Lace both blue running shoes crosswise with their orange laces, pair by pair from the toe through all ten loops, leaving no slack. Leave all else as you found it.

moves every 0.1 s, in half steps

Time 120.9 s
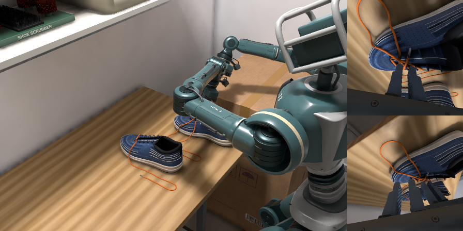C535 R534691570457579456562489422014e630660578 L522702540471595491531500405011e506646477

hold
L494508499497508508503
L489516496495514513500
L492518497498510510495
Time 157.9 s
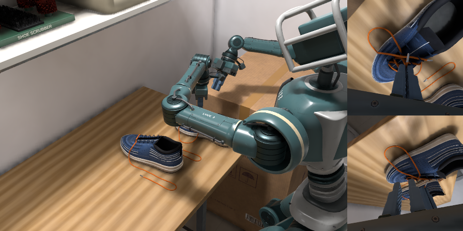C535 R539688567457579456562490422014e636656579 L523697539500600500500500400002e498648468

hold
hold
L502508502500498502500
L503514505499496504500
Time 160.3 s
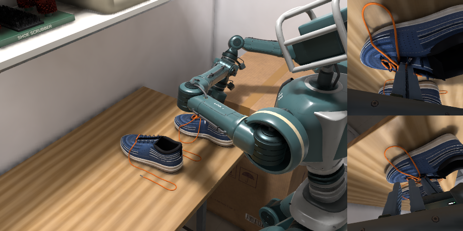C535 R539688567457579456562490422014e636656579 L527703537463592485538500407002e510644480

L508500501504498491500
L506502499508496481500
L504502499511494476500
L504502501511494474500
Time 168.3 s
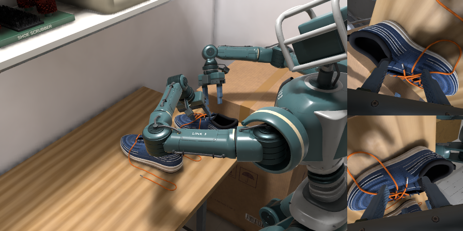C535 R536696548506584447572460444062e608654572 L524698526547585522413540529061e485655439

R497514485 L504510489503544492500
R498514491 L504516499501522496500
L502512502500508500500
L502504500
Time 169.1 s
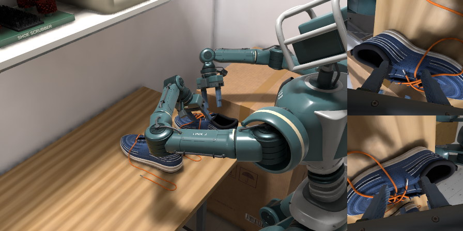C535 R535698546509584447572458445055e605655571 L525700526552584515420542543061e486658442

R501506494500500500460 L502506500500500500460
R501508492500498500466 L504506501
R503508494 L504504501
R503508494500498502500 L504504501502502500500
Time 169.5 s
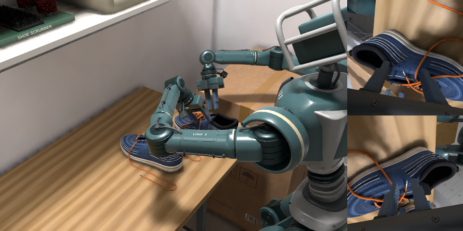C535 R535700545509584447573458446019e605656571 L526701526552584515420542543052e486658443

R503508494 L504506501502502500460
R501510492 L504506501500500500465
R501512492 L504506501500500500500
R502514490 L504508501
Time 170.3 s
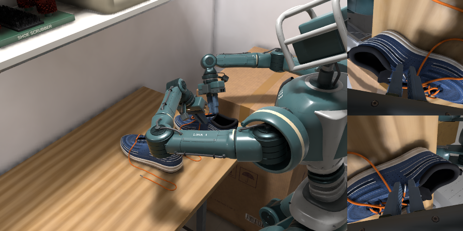C535 R536703542508584447573458445011e607658571 L527703526552584516420541543010e487659443

R496506499503520486500 L500502502487480495500
R494506499503526482500 L500504502485474495500
R494506499505526485500 L498502502487476495500
R496504497503516492500 L498500500490486498500
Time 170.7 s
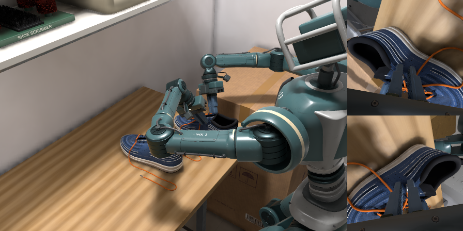C535 R536704543509584447558452434010e606658571 L527704527552584516415548524010e487659443

R496504497500506498490 L500500500496494499490
R496502497500502500500
hold
hold
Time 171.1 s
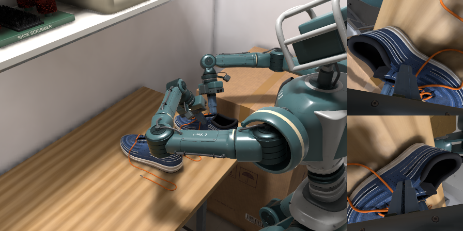C535 R536704542508584447557452433003e606658571 L527704526552584516415548523000e487659443

R500502498 L500502500
hold
hold
hold
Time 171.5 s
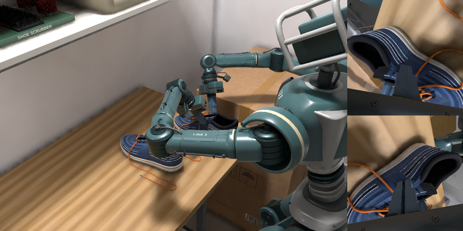C535 R536704542508584447557452433003e606658571 L527704527552584516415548523000e487659443

hold
R508502503 L496494499500500500511
R513500508 L492488499
R516498513 L490482498
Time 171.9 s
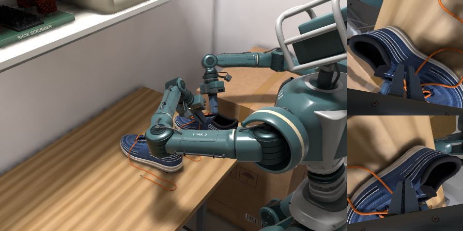C535 R537704544508584447557452433003e608658571 L526702526552584516415548523010e487659443

R518496513 L490484498
R520496514 L491486502501496504500
R519498516 L495486507502490513500
R519498518 L501490518502482525500
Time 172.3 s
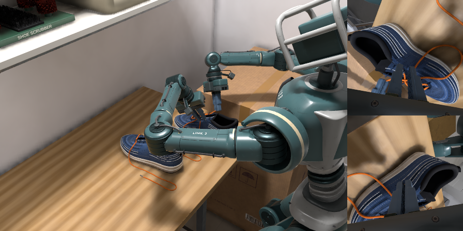C535 R541703547508584447557452433003e611658573 L525699527545587519411542518011e486656442

R519496518 L503492527504474535500
R519496516 L504492533505470540500
R519496516 L504490531505468540500
R519498516 L504492531505470538500
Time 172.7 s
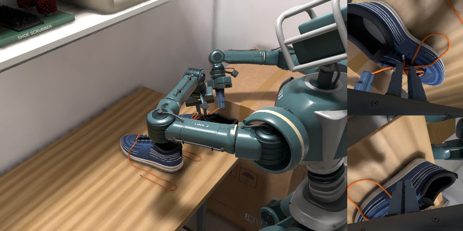C535 R546702550508584447557452433003e616658575 L526698534514595529401515499011e487649448

R519498516 L505494529504472535500
R519496518 L504504521502482523500
R517496515 L504512513502492511500
R508498510 L503512505501496504500
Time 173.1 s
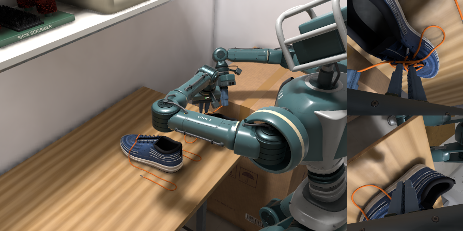C535 R549702554508584447557452433003e619658576 L527699538496595531401500487011e490645455

R502500502 L502504502
R500500500
hold
L500502500502502498503
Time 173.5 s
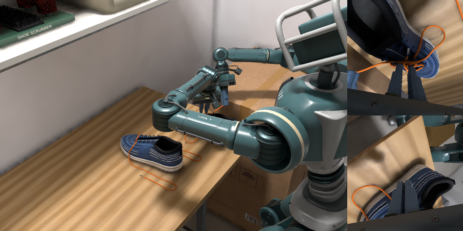C535 R550702554508584447557452433003e620658576 L527699538496595531401500487011e491645456

L502508500508514499500
L502512500516526499497
L502516502522530500500e483520460
L502516502522528500500e485520461
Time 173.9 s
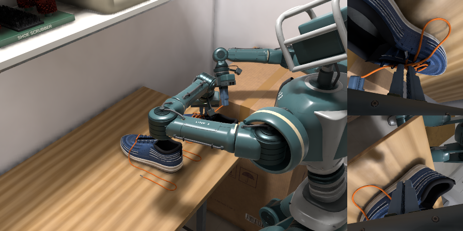C535 R549702554508584447557452433003e620658576 L527702538503590543400501505007e488648450

L502516500514518501500e491516474
L500514500e496508489
hold
L500502502
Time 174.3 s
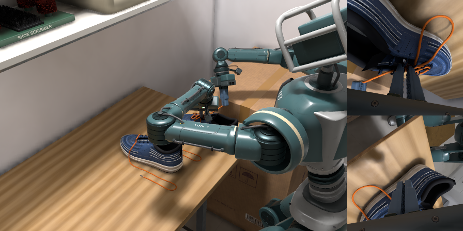C535 R549702554508584447557452433003e620658576 L527704538505588547401500510007e487650447

hold
hold
L500500500500500500495
hold
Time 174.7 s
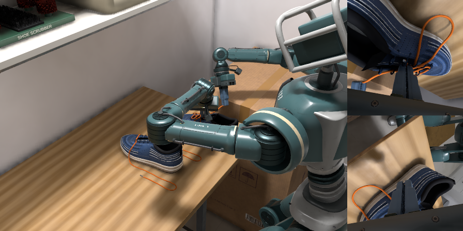C535 R549702554508584447557452433003e620658576 L527704538505588547401500510000e487650447

hold
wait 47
L500500500500498500500
L499502504500488500500
L499502506500478500500
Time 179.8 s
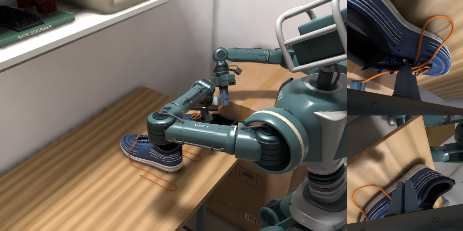C535 R549702554508584447557452433003e620658576 L527704539503588547400500507000e487650448

L500500502500482500500
L501494494500492500500
L501492492
L499492492498500500500
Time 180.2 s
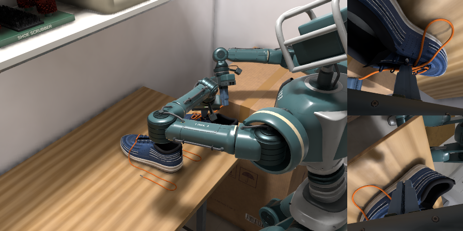C535 R549702554508584447557452433003e620658576 L527704538500588547400500498000e487650448

L501498494486500499500
L501504494472500499500
L503506496464502499500
L503504496464502499500
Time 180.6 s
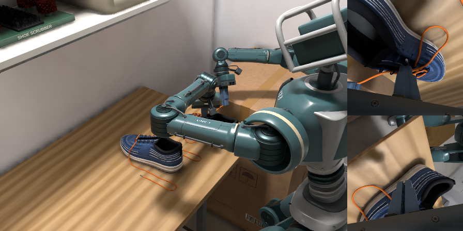C535 R550702554508584447557452433003e620658576 L527704537500595531400500499000e490647454

L503504494464502499500
L503504494467502500500
L503502496480502500500
L502500498492500499509
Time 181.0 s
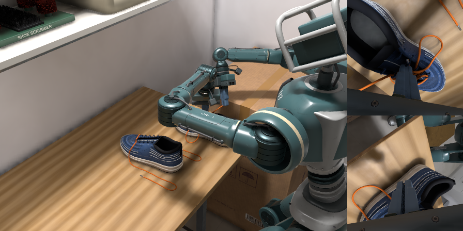C535 R550702554508584447557452433003e620658576 L528705536500600509400500500000e495646463

hold
hold
hold
L500498500
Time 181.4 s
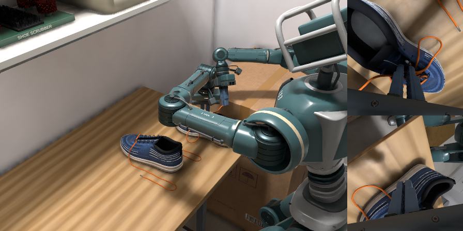C535 R549702554508584447557452433003e620658576 L528705536501600508400501500007e495646463

L500490500502500500500
L500482502504498501500
L499482506514492501500
L497488508524488502500e484494475
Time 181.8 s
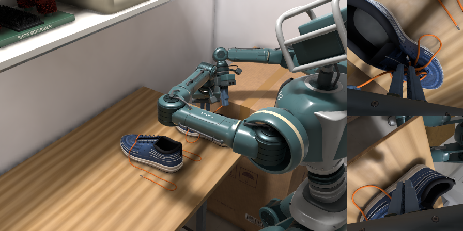C535 R550702554508584447557452433003e620658576 L528702537500599513400501497008e494645462

L495490507528486503500e483494470
L495492507526484503503e485500473
L497496506518490501500e490502480
hold
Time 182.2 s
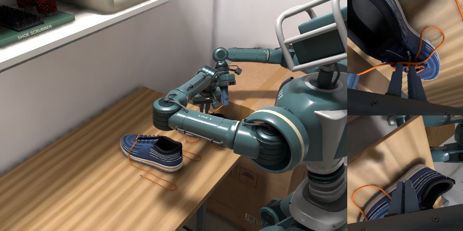C535 R549701554508584447557452433003e620658576 L527700538497595530401500488011e491644456

L500500500
hold
hold
hold
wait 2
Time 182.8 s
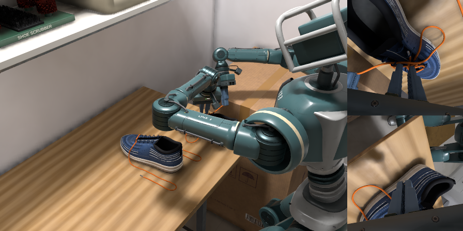C535 R549702554508584447557452433003e620658576 L527700538497595531401500488011e491644456

L497504506517502497503
L492508511531504496500
L490510510538504495495
L492508511538506495500
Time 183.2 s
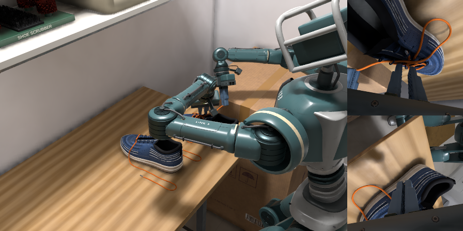C535 R549702554508584447557452433003e620658576 L526701540500588548401505490008e487649449

L492508509531504498500
L495510505523502498500
L498512500
L500512498
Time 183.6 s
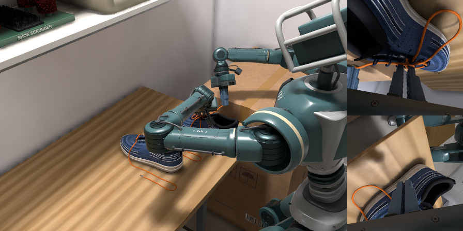C535 R549702554508584447557452433003e620658576 L525703541503579562401509494008e485654442

L500508498500500500500
hold
hold
L500502500500500500495
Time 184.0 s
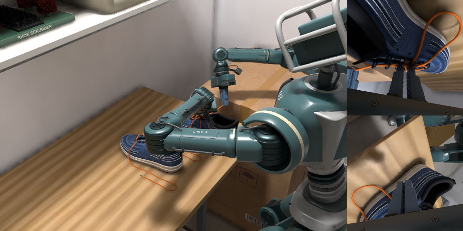C535 R549702554508584447557452433003e620658576 L525704541503578562401509494008e485655441

hold
hold
hold
hold
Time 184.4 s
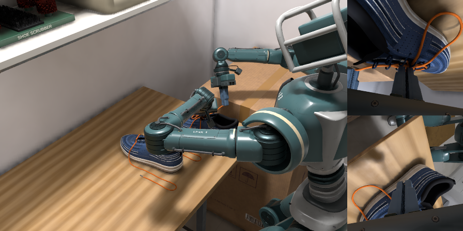C535 R550702554508584447557452433003e620658576 L525704541503578562401509494002e485655441

hold
hold
hold
L502502500497500506500
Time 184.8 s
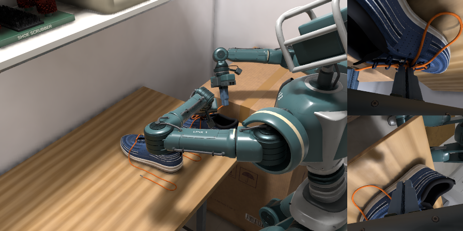C535 R550702554508584447557452433003e620658576 L525704540503578562401509494002e485655441

L504500501494500511500
L506500501492500513500
L508500499492502509500
L511502496489506504500
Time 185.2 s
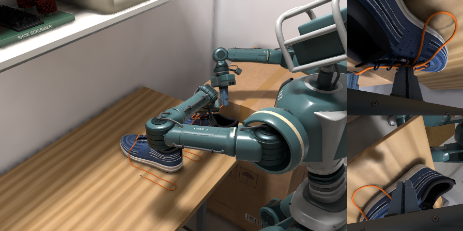C535 R549702554508584447557452433003e620658576 L526704540497581558400501494002e486653445

L509502494487510502500
hold
L502500498496502499500
hold
